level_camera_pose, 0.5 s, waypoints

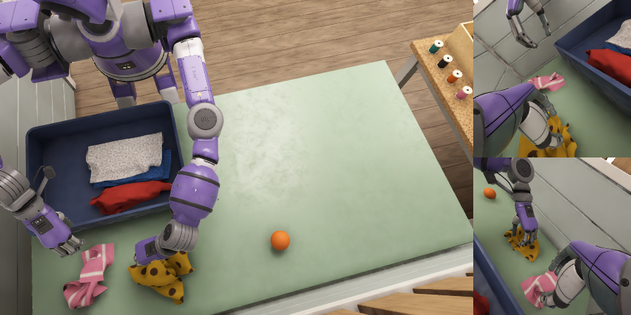R -433 868 122, 1 100 0, 58 0 -82, 42, tips 15 18 124, 21 75 125, 4 75 125, -12 76 122. L -236 977 90, 0 100 0, 96 0 28, 35, tips 15 -21 124, 21 -69 126, 4 -72 125, -12 -72 122. Base. Camera 1040, 1 93 37, 100 -1 0
R392717281501600500558500418042t500500500i500500500m500500500r500500500 L441744273500600500596500528035t500500500i500500500m500500500r500500500 B500500500

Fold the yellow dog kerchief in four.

R392717281501600500558500418043r499500500 L441746273500600500595500530024t500497500i500502500m500504500r500504500 B499500500
